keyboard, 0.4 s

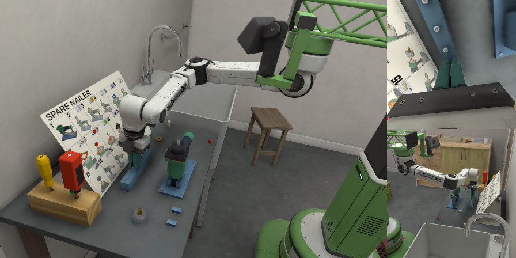R -146 592 691, 0 100 0, 92 1 -39, 8. Base. Camera 657, 6 52 85, 99 -11 0

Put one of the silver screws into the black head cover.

> r13 x8
